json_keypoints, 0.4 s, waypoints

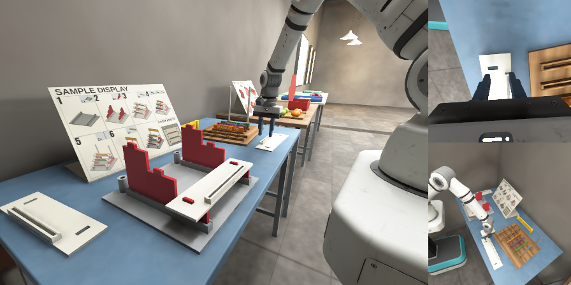R 513 -316 867, 0 1 -100, 99 15 0, 35. Base. Camera 145 442 1100, 62 -71 -32, -75 -66 1
{"arm": {"points": [513.8, -316.6, 986.7, 486.1, -319.8, 866.8, 540.6, -311.5, 866.7]}, "base": [0.0, 0.0, 0.000]}

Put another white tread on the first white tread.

{"arm": {"points": [551.8, -443.2, 973.4, 524.3, -447.1, 853.4, 578.8, -439.0, 853.3]}}
